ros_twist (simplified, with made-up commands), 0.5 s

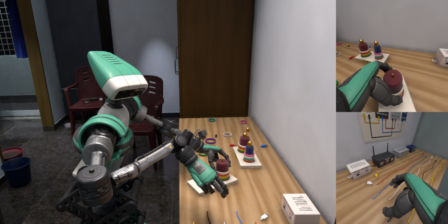R 519 -324 143, 44 24 -87, 48 -88 0, 65, tips 14 7 124, 24 86 126, 7 87 125, -10 40 66, -21 39 59. L 573 -66 71, 39 -42 -82, -80 -60 -7, 69, tips 17 -5 125, 24 -86 126, 7 -91 126, -10 -42 57, -22 -42 52. Base. Camera 394 -1178 742, -5 94 -33, 100 4 -4

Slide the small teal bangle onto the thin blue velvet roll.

right_twist: {linear: {x: 0.000, y: 0.000, z: 0.000}, angular: {x: 0.00, y: 0.00, z: 0.00}}
right_gripper: {position: 0.065}
right_thumb: {thumb_x: 0.000, thumb_y: 0.000, thumb_z: 0.000}
right_index: {index_x: 0.000, index_y: 0.000, index_z: 0.000}
right_middle: {middle_x: 0.000, middle_y: 0.000, middle_z: 0.000}
right_ring: {ring_x: 0.000, ring_y: 0.000, ring_z: 0.000}
right_little: {little_x: 0.000, little_y: 0.000, little_z: 0.000}
left_twist: {linear: {x: 0.000, y: 0.000, z: 0.025}, angular: {x: 0.00, y: 0.00, z: 0.00}}
left_gripper: {position: 0.079}
left_thumb: {thumb_x: -0.002, thumb_y: -0.001, thumb_z: 0.000}
left_index: {index_x: 0.000, index_y: 0.000, index_z: 0.000}
left_middle: {middle_x: 0.000, middle_y: 0.004, middle_z: -0.002}
left_ring: {ring_x: 0.000, ring_y: 0.002, ring_z: 0.011}
left_little: {little_x: 0.003, little_y: 0.004, little_z: 0.013}
cmd_vel: {linear: {x: 0.000, y: 0.000}, angular: {z: 0.000}}
